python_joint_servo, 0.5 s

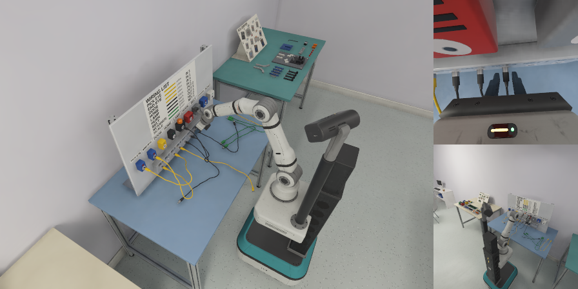R joints 7 25 99 7 29 -13, 691 -69 94, 47 0 -88, 0 -100 0, 27. Torso joints 349. Base. Camera -20 948 1254, 34 -60 -72, -87 -49 0
arm.servo_j([0.130, 0.433, 1.727, 0.128, 0.500, -0.222])
arm.gripper.move(0.027)
torso.move(0.349)
base.move(0.000, 0.000, 0.000)

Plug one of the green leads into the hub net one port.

arm.servo_j([0.179, 0.315, 1.825, 0.260, 0.547, -0.475])
